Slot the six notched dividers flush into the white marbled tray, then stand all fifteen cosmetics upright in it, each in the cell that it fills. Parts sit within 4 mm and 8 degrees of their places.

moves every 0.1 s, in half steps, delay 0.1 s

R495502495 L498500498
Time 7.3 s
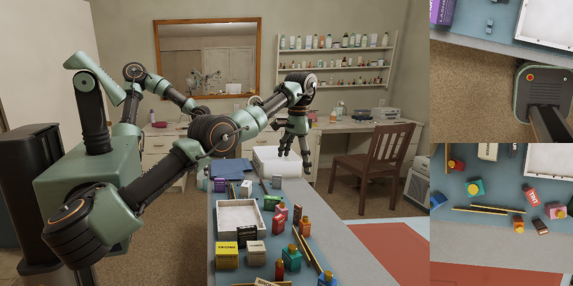C518 R564574419500600500481500598126t500425646i512574647m488574647e500541378 L487607490500600500519500402126t500575645i512426647m488426647e419510502

R495500495
R497494495e502494500 L498494498e502490498
R497486495e502486500 L496484497e502482498
R495478497e502476500 L496476499e502474498
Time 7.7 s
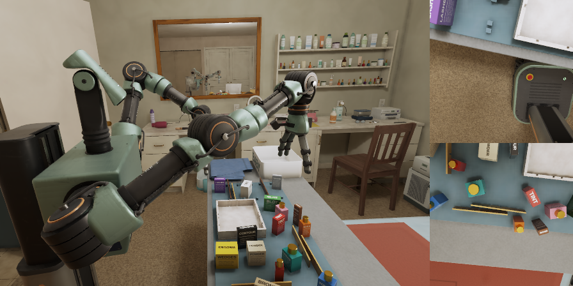C518 R564572419500600500481500598126t500425646i512574647m488574647e500539378 L487605490500600500519500402126t500575645i512426647m488426647e419508502

R495472497e500470500 L496470499e502468498
R495464497e502464500 L498464498e503460496
R497456495e506470499 L498458498e501454494
R497450495e510474500 L498450498e499452494
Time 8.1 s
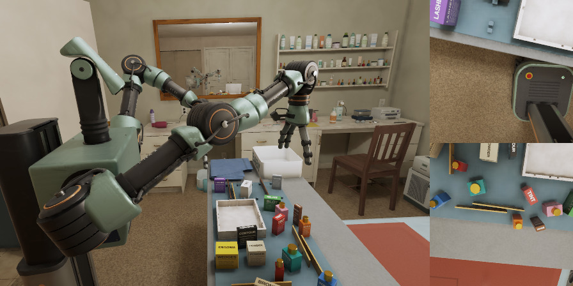C518 R564566419500600500481500598126t500425646i512574647m488574647e500534379 L487599490500600500519500402126t500575645i512426647m488426647e419503502

R497448495e506466499 L498446498e498450491
R495454495e502458498 L498450498e499452494
R495454495e500454498 L496454497e501452496
R496458497e500456500 L496458497e503454496
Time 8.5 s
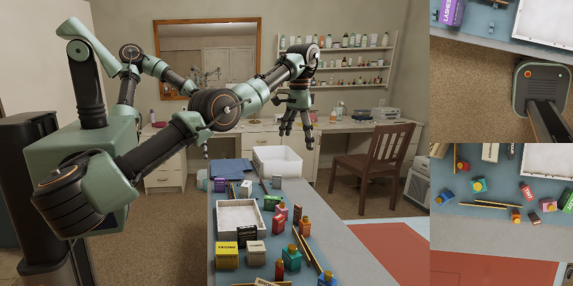C518 R564553419500600500481500598126t500425646i512574647m488574647e501524379 L487586490500600500519500402126t500575645i512426647m488426647e418490502

R496456497e500456500 L498456500e503454496
R497456495e500456500 L498456500e503454496
R495456495e500454498 L498454498e501452496
R495458495e500456500 L496456497e503454496
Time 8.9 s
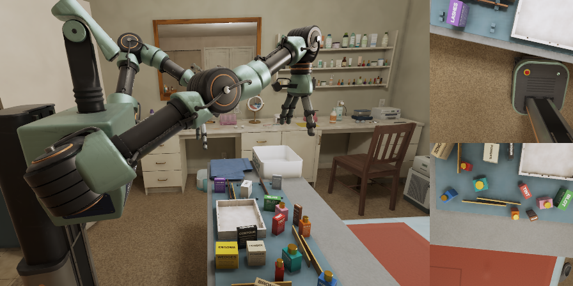C518 R564543419500600500481500598126t500425646i512574647m488574647e501514379 L487576490500600500519500402126t500575645i512426647m488426647e418480502

R495456497e500456500 L496456497e503454496
R496456497e500456500 L498456498e503452496
R496456497e500456500 L498454498e503452495
R497456495e500456498 L498456498e501454496
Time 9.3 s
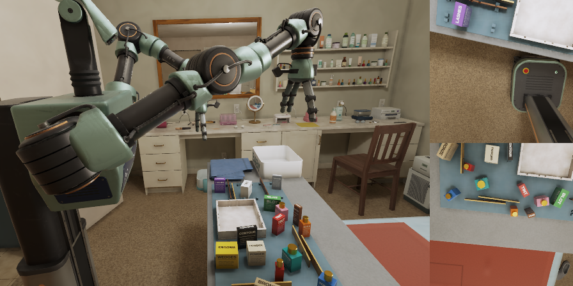C518 R564534419501600500481500598126t500425646i512574647m488574647e501506379 L487567490500600500519500402126t500575645i512426647m488426647e418472502

R495456495e500456498 L498456498e501454496
R495456495e500456498 L496456497e501454496
R495456495e500456500 L496456497e501452496
R495458495e500458500 L496456497e503454496
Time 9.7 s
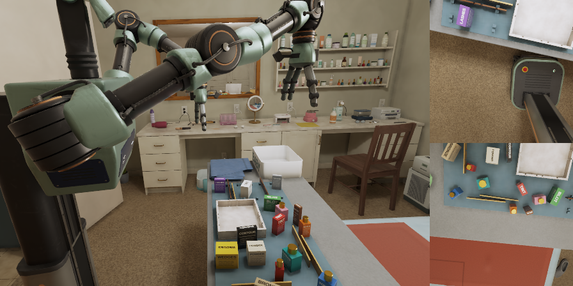C518 R564523419500600500481500598126t500425646i512574647m488574647e501494379 L487556490500600500519500402126t500575645i512426647m488426647e418460502

R497456495e500456498 L498454498e503452495
R497458495e502458500 L498456498e503454496
R495458495e500456500 L498456498e503454496
R495456495e500456500 L496456497e503454496
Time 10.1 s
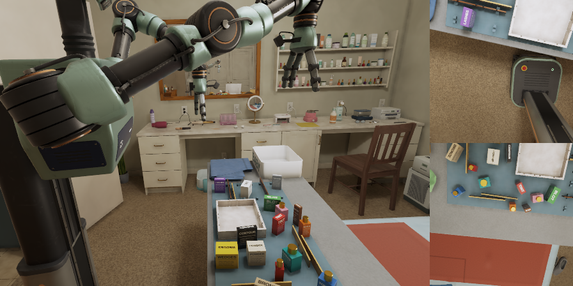C518 R564515419500600500481500598126t500425646i512574647m488574647e501486379 L487547490500600500519500402126t500575645i512426647m488426647e418452501

R495456497e500456500 L496456499e501454496
R495456495e500456500 L496456497e503454496
R495458495e500458500 L498456498e503454496
R495458495e500456498 L498456498e503452496
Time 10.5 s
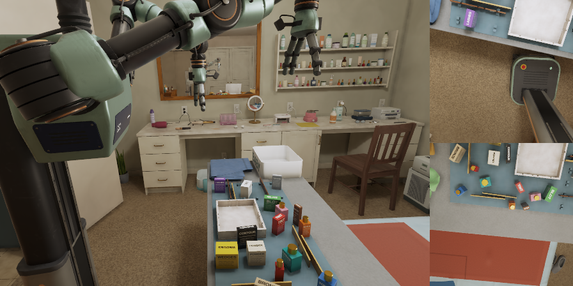C518 R564503419500600500481500598126t500425646i512574647m488574647e501474379 L487536490500600500519500402126t500575645i512426647m488426647e418440502

R495460495e500454500 L498460498e504454499
R495466495e494442499 L496466497e508456502
R495474495e494450499 L496474497e506466499
R495484495e498474500 L496482497e505478497
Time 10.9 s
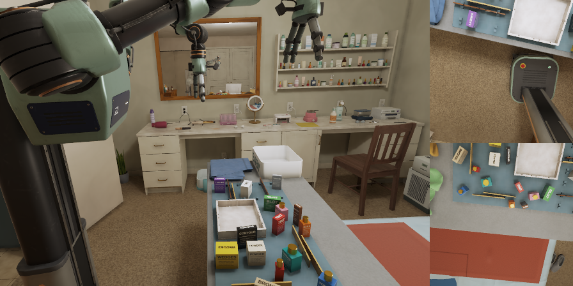C518 R564496419500600500481500598126t500425646i512574647m488574647e501465379 L488529490500600500519500402126t500575645i512426647m488426647e419433502

R495492495e502492500 L496490497e501488496
hold
hold
hold
B501502504
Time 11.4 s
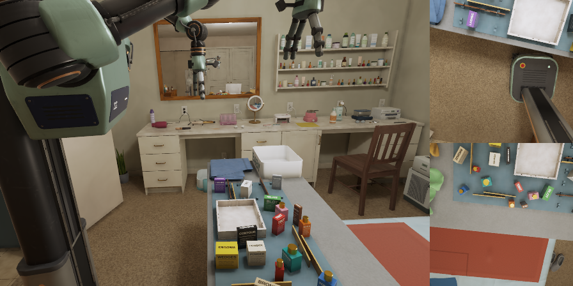C518 R564495420500600500481500598126t500425646i512574647m488574647e500461378 L487528490500600500519500402126t500575645i512426647m488426647e419430502

B504506513
B507510524
B510515534
B512520544
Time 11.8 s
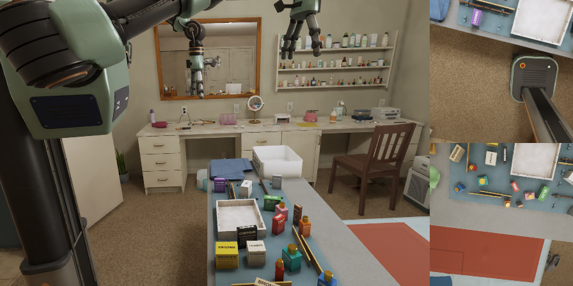C518 R564494426500600500477500597126t500425646i512574647m488574647e502461384 L485527494500600500523500403126t500575645i512426647m488426647e416430505

B514524553
B516528562
B518530567
B519533574
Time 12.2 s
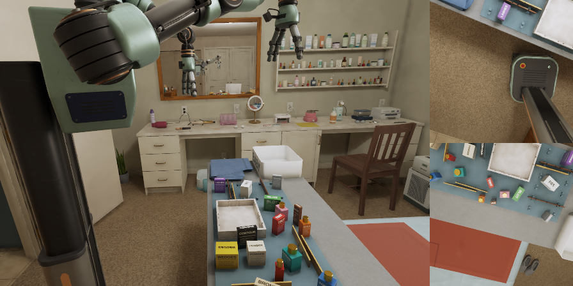C518 R562495461500600500463500593126t500425646i512574647m488574647e506461409 L473527516500600500537500407126t500575645i512426647m488426647e403430515

B519534576
B520535578
B521536579
B520536580
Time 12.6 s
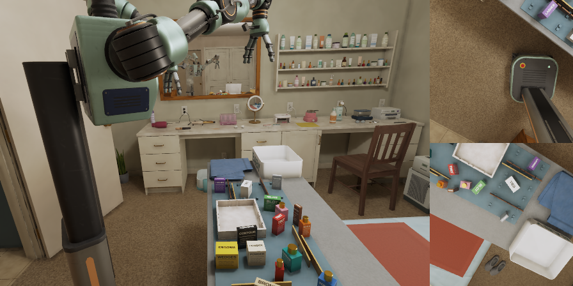C518 R547495510500600500443500582126t500425646i512574647m488574647e504461446 L448527543500600500557500418126t500575645i512426647m488426647e380430527

B519535576
B519533574
B518531569
B516528562
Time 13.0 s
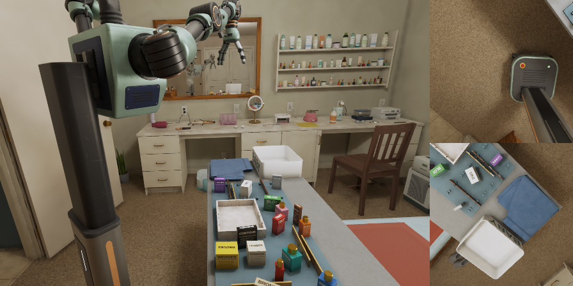C518 R521494555500600500426500567126t500425646i512574647m488574647e494461483 L417527565500600499575499433126t500575645i512426647m488426647e354430533

B514524554
B512519544
L504498493 B509515535
B507510524
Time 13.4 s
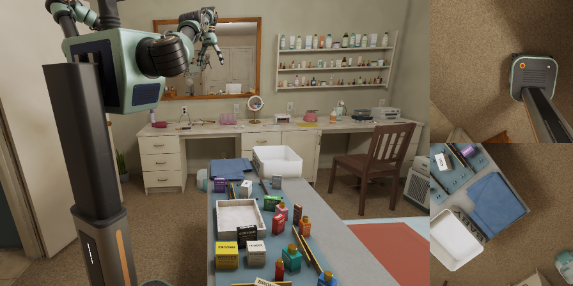C518 R493494585500600500415501552126t500425646i512574647m488574647e480461511 L389528576501600499585499448126t500575645i512426647m488426647e334430533

B504506514
hold
hold
hold
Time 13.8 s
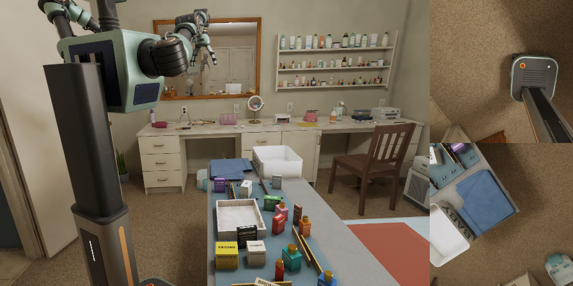C518 R488494590500600500413500549126t500425646i512574647m488574647e478461514 L384527577500600500587499451126t500575645i512426647m488426647e331430532

hold
hold
hold
hold
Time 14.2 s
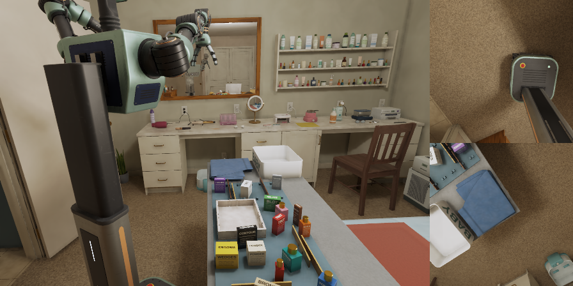C518 R489494589500600500413500549126t500425646i512574647m488574647e478461514 L385527577500600500587500451126t500575645i512426647m488426647e331430532

hold
hold
R509512494502506502500t500503500i500497500m500497500
R516522499501512504500t500512500i500489500m500489500
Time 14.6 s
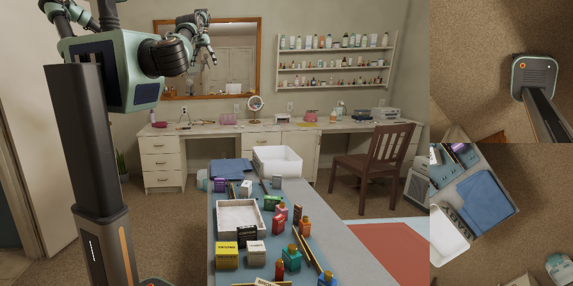C518 R488494590500600500413500549126t500425646i512574647m488574647e478461514 L385527577500600500587500451126t500575645i512426647m488426647e331430532

R525532505503518507500i500488500m500488500e527546518
R533544509502524511500t500510499i500489499m500489499e531560517
R541554508502528511500t500507499i500490499m500490499e533554511
R544560505502532511500t500506500i500489500m500489500
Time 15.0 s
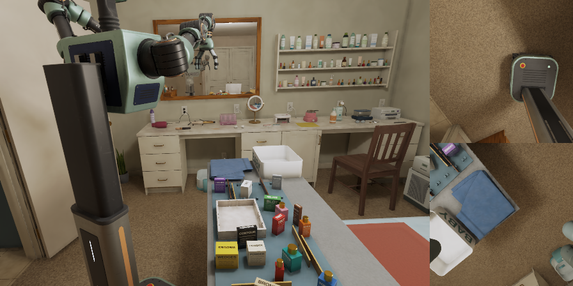C518 R494502592494600502422494562104t500438646i512559647m488559647e484471517 L384527577500600500587500451126t500575645i512426647m488426647e331430533

R545564501502534513500t500506500i500488500m500488500
R545564501502534511500t500506500i500487500m500487500
R545564499500534510500t500508500i500488500m500488500
R544566497498534510500t500508500i500488500m500488500
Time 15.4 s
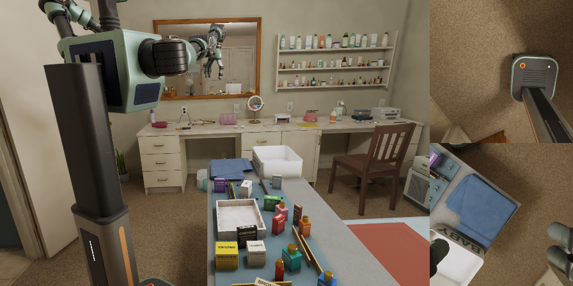C518 R503514594487599505438489578085t500445645i512547647m488547647e490481518 L385527577500600500587500451126t500575645i512426647m488426647e331430532

R544568493498534508500t500509500i500488500m500488500
R543568490498534508500t500509500i500488500m500488500
R546570487498534508500t500509500i500488500m500488500
R546570485498536508500t500510500i500488500m500488500
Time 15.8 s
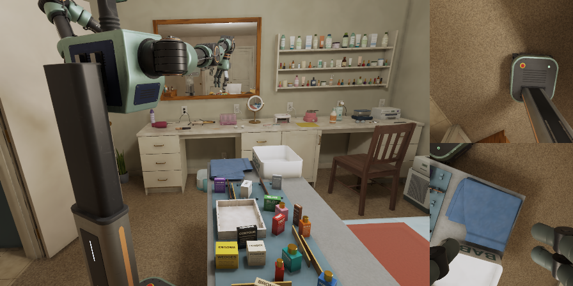C518 R513530594482598507464486592058t500457646i512531647m488531647e498493516 L385527577500600500587500451126t500575645i512426647m488426647e331430532

R544572483496536507500t500512500i500488500m500488500
R543572478496536507500t500512500i500494500m500494500
R542572474495534505500t500512500i500495500m500495500
R542574474495534505500t500512500i500496500m500496500
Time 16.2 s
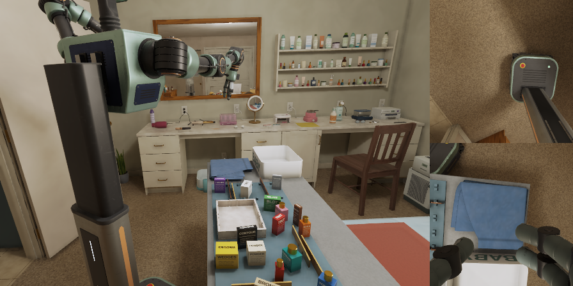C518 R522543592478597510487487598035t500468646i512520647m488520647e502502514 L385527577500600500587500451126t500575645i512426647m488426647e331430532

R543570472495534505500t500504500i500499500m500499500
R542574466495536505500t500508497i500491497m500491497
R540570465495534503500t500504500i500499500m500499500
R539572461493534503500t500507498i500496499m500496499
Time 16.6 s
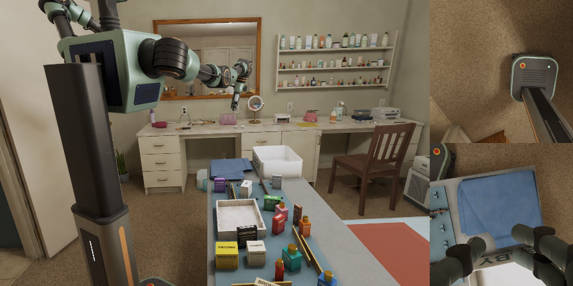C518 R532561585477597512517492598017t500480644i512514645m488514645e507517508 L385527577500600500587500451126t500575645i512426647m488426647e331430532

R537568459493534503500t500514495i500490497m500490497
R538570455493536503500t500501500i500500501m500500501
R536570454494534501500t500497503i500505502m500505502
R534566452494532501500i500507502m500507502
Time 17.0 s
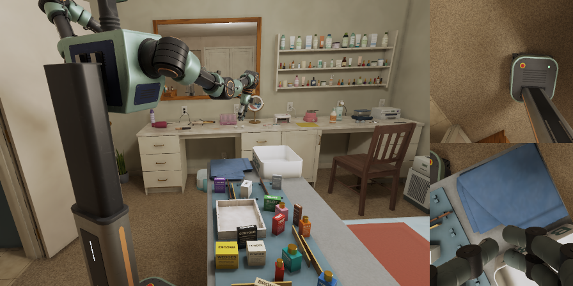C518 R540574578478597512539497592002t500489642i512509644m488509644e510526503 L385527577500600500587500451126t500575645i512426647m488426647e331430532

R533566448494532501500
R531562447494532501500t500499500
R532564443492532498500
R530560443492532498500
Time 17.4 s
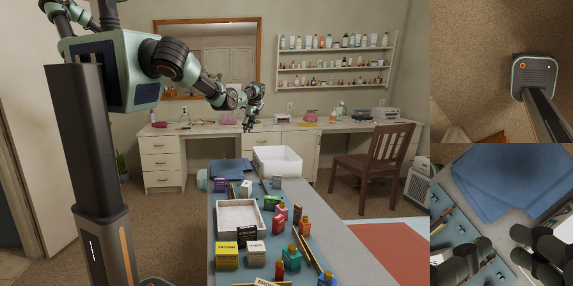C518 R547588568481597513560502580015t500483646i512515646m488515646e512536495 L385527577500600500587500451126t500575645i512426647m488426647e331430532

R527558440492532498500
R527558438492532498500
R525554438493530496500
R525552436493530496500
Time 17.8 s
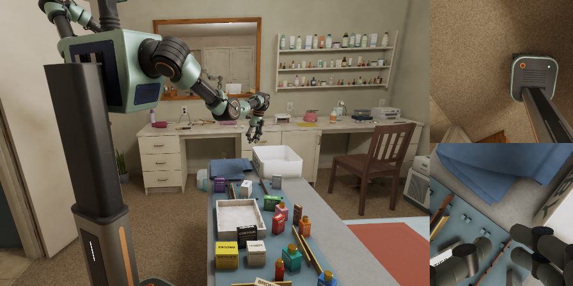C518 R555602554485598511579505561016t500483645i512516646m488516646e514547483 L385527577500600500587500451126t500575645i512426647m488426647e331430532

R522550433493528496500
R520548435493528496500
R520548433493528496500
R518546432493528494500
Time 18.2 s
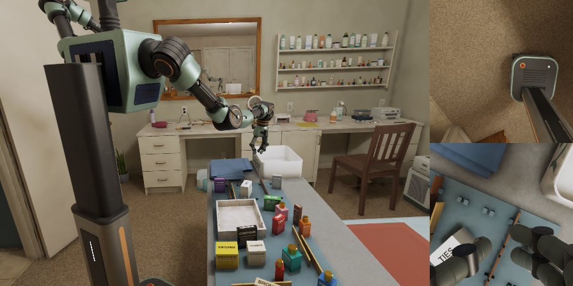C518 R559612541489599508590506544016t500483645i512516646m488516646e514552475 L385527577500600500587500451126t500575645i512426647m488426647e331430533

R516546432493528494500
R514548431493526494500
R514552429493526494500
R512556431495524495500
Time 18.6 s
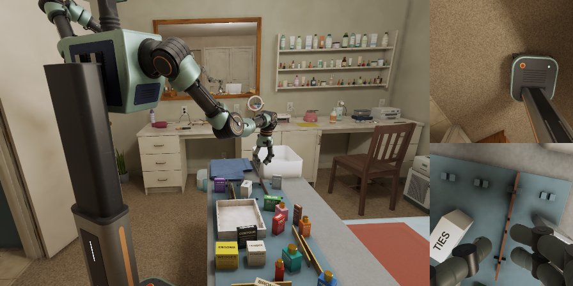C518 R563623525495600504597504522016t500483645i512516646m488516646e514558461 L385527577500600500587500451126t500575645i512426647m488426647e331430533

R509560437495522493500
R507562444495520493500
R505562458497514495500
R502558470496510497500
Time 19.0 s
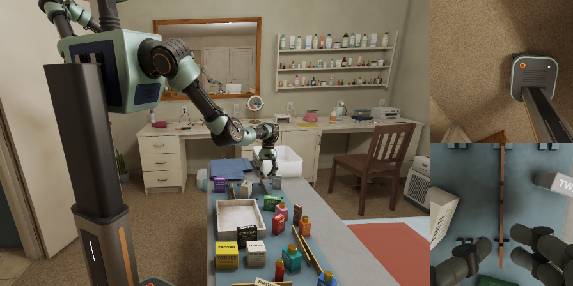C518 R565634513499600501600501508016t500483645i512516646m488516646e513561455 L385527576500600500587500451126t500575645i512426647m488426647e331430533

R499548484
R499534496
R498516500
hold
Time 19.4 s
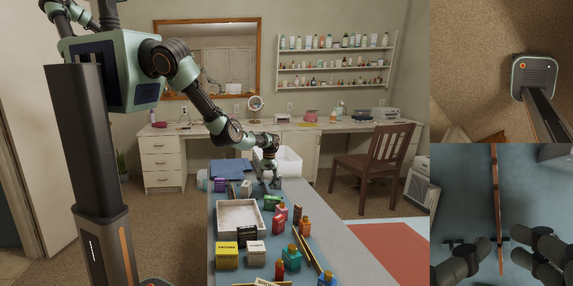C518 R566644509500600500600500503016t500483645i512516646m488516646e512561456 L385527577500600500587500451126t500575645i512426647m488426647e331430533

hold
hold
hold
R497504504
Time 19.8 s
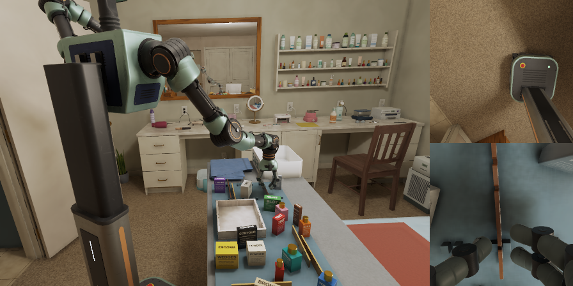C518 R565645509500600500600500503016t500483645i512516646m488516646e512561456 L385527577500600500587500451126t500575645i512426647m488426647e331430533

R496506509
R494510511
R494516507
R497522504
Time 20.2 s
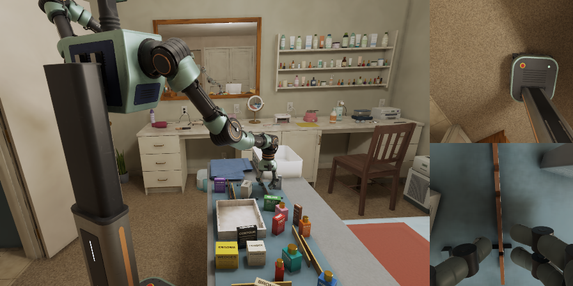C518 R565646511500600500600500503016t500483645i512516646m488516646e512561458 L385527577500600500587500451126t500575645i512426647m488426647e331430533

R500524500t500504500i500496500m500496500
R498524498t500505500i500495500m500495500
R500522500t500505500
R498516498t500505500i500495500m500495500
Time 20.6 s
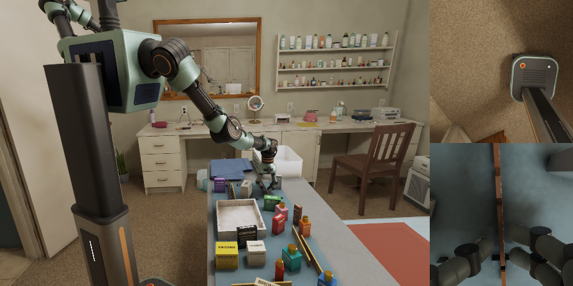C518 R565651511500600500600500503010t500486645i512513647m488513647e512560462 L385527577500600500587500451126t500575645i512426647m488426647e331430533

R498506498t500505500i500495500m500495500
Rt500505500i500495500m500495500
Rt500499500i500499500m500498500
Rt500512494i500491496m500491496
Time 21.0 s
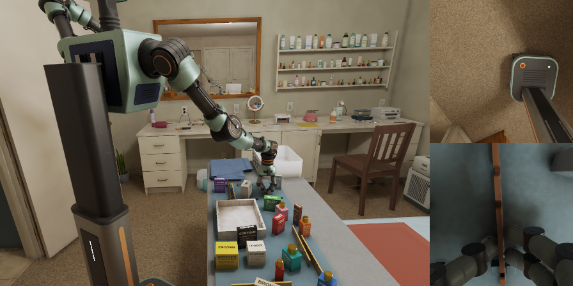C518 R565653511500600500600500503002t500490646i512509647m488509647e512559463 L385527577500600500587500451126t500575645i512426647m488426647e331430533

Rt500524486i500482490m500482490
Rt500532478i500475485m500475485
R500496500t500530479
R498478500t500530480
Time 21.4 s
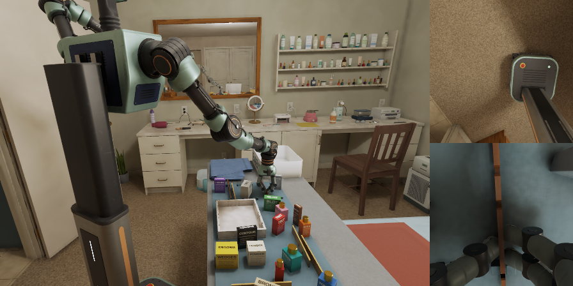C518 R565653511500600500600500503000t500492644i512507646m488507646e512559463 L385527577500600500587500451126t500575645i512426647m488426647e331430533

R498460498502498500500i500475486
R498448491502490500500m500475486
R497444485500480500500
R497450475498466500500
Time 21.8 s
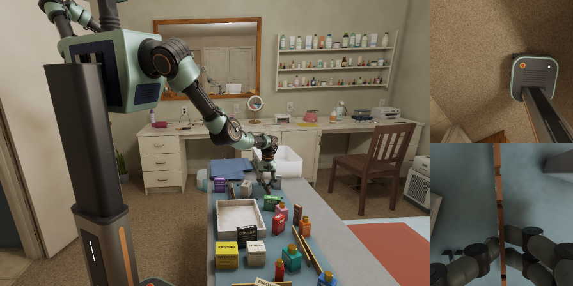C518 R565645511500600500600500506000t500493644i512507646m488507646e511561457 L385527577500600500587500451126t500575645i512426647m488426647e331430533

R496456469500452500500
R495468466500444500500
R493476466500436498500
R490488467500434498500
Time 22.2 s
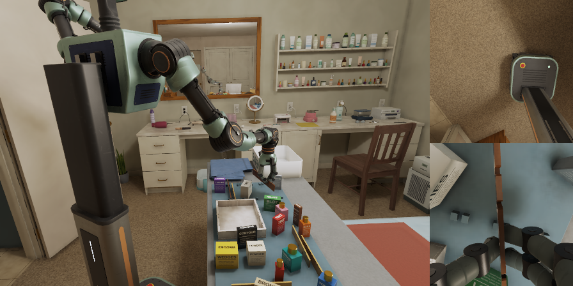C518 R564635505501600500592499539000t500493644i512507646m488507646e511563446 L385527577500600500587500451126t500575645i512426647m488426647e331430533

R490496467500434500500
R488500469500434500500
R485500472500434498500
R481500474500432498500
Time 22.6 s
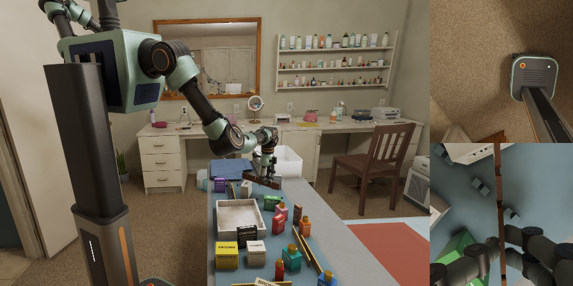C518 R562633499502600501563498578000t500493644i512507646m488507646e511563437 L385527577500600500587500451126t500575645i512426647m488426647e331430533

R479500475500432498500
R477502475502434500500
R475504474502432500500
R472502476502434498500
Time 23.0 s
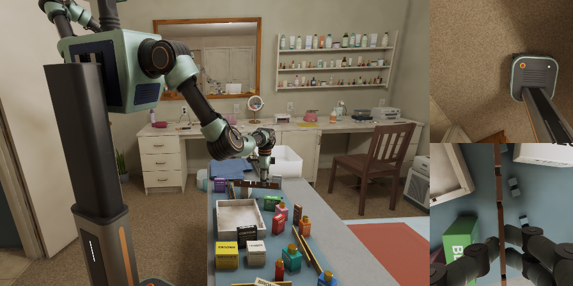C518 R557633493502600502517497598000t500493644i512507646m488507646e510563428 L385527577500600500587500451126t500575645i512426647m488426647e331430533

R468502477502434500500
R466504475500432500500
R464504474502432500500
R459504471502432500500
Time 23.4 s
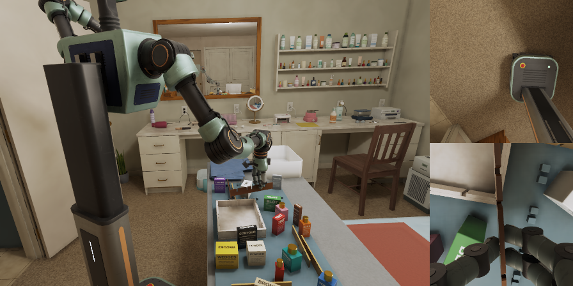C518 R551634489501600504468496595000t500493644i512507646m488507646e508562420 L385527577500600500587500451126t500575645i512426647m488426647e331430533

R457504471502434500500
R457506469502434500500
R456506466502432500500
R452508466502432500500
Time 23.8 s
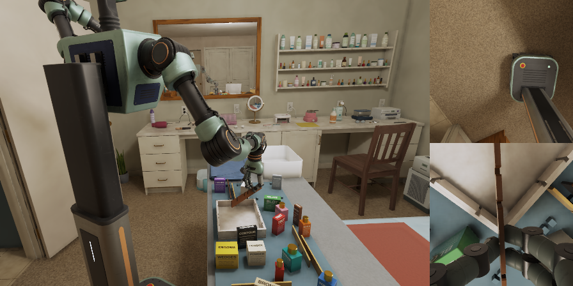C518 R541635482498600506422495562000t500493644i512507646m488507646e505559409 L385527577500600500587500451126t500575645i512426647m488426647e331430533

R450508463502432502500
R451510461502436502500t500529481
R453512460502438502500
R464516468502452500500
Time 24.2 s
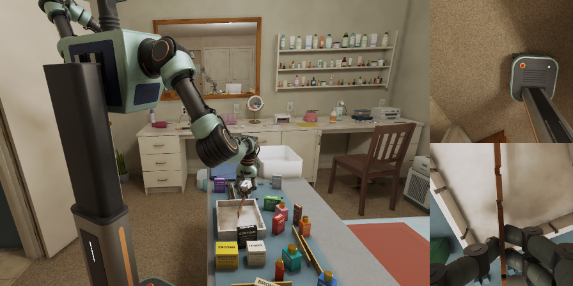C518 R531636475495600505403494523000t500493644i512507646m488507646e503556402 L385527577500600500587500451126t500575645i512426647m488426647e331430533

R474516476502466500500
R486512487500482500500
hold
hold
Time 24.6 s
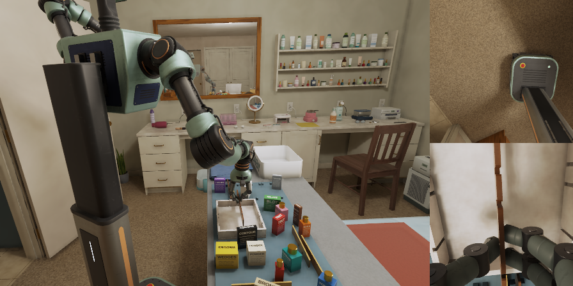C518 R526638470494600505400494497000t500493644i512507646m488507646e500555398 L385527576500600500587500451126t500575645i512426647m488426647e331430533

hold
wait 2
R498502498
hold
R498502498
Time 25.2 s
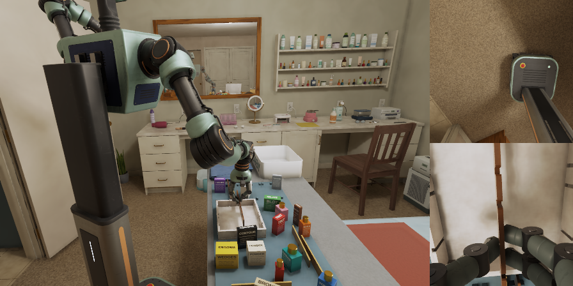C518 R526639470494600504400494496000t500493644i512507646m488507646e499555398 L385527576500600500587500451126t500575645i512426647m488426647e331430533

R498502498
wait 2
R498504498
R498508498502500502500
R498512498
R500512500
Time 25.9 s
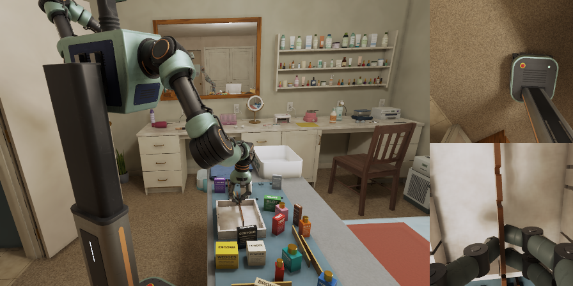C518 R525640470492600505400493496000t500493644i512507646m488507646e499555398 L385527577500600500587500451126t500575645i512426647m488426647e331430533

R500514500500498500500
R498514500
R498512498500500500500
R499508496
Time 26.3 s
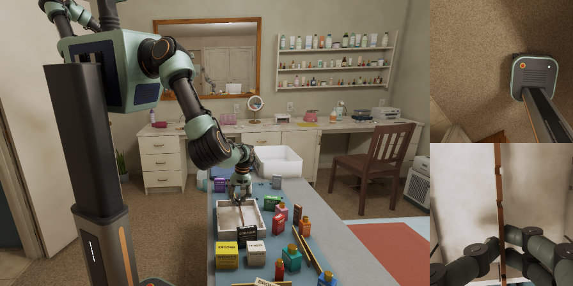C518 R525642470492600505400492496000t500493644i512507646m488507646e498557399 L385527577500600500587500451126t500575645i512426647m488426647e331430533

R501506496
R500508498496500499500t500528482m500474485
R498512500492500500500
R498510502
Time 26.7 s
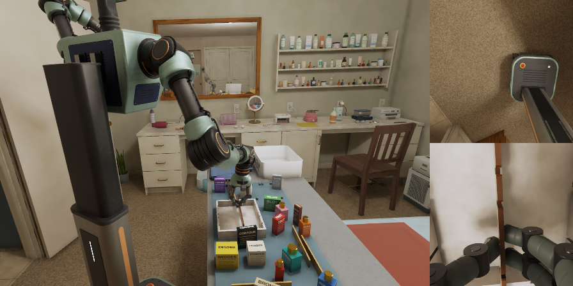C518 R525644470492600502400492496000t500493644i512507646m488507646e496559402 L385527577500600500587500451126t500575645i512426647m488426647e331430533

hold
R500504500
R500506500
R498510500
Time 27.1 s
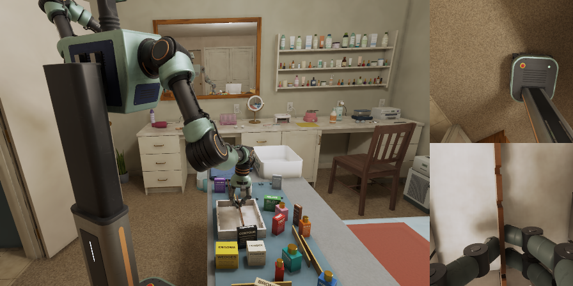C518 R526645470492600501400492496000t500493644i512507646m488507646e496560403 L385527577500600500587500451126t500575645i512426647m488426647e331430533

R498512500
R498512500
R498512498
R498514498
